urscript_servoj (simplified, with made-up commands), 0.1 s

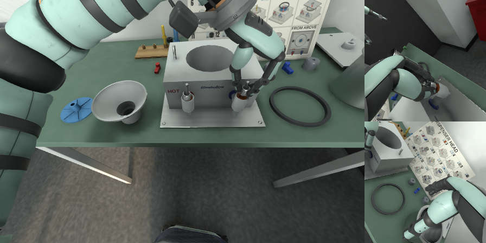R joints 145 103 -77 105 143 -102 46, 533 -310 219, 0 0 -100, 91 43 0, 81, tips 13 -10 103, 18 89 104, 3 90 105. L joints 122 43 -58 91 139 -87 8, 520 -66 111, -3 -2 -100, 11 99 -2, 7, tips 13 -28 104, 21 -47 106, 5 -47 106. Torso joints 36. Base. Camera 317 13 286, 55 14 -83, 14 -99 -7
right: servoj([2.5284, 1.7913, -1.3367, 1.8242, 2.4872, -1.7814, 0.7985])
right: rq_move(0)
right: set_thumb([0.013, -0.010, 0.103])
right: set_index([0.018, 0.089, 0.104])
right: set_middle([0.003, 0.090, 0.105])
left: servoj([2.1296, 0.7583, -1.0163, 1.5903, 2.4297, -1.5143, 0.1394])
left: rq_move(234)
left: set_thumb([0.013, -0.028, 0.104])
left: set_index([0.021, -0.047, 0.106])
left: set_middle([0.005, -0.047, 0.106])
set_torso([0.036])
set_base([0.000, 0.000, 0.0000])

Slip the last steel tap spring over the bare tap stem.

left: servoj([2.1140, 0.7586, -1.0179, 1.6029, 2.4126, -1.5018, 0.1353])
left: rq_move(255)
left: set_thumb([0.013, -0.037, 0.101])
left: set_index([0.019, -0.041, 0.104])
left: set_middle([0.005, -0.043, 0.104])
set_base([0.000, 0.000, -0.0001])
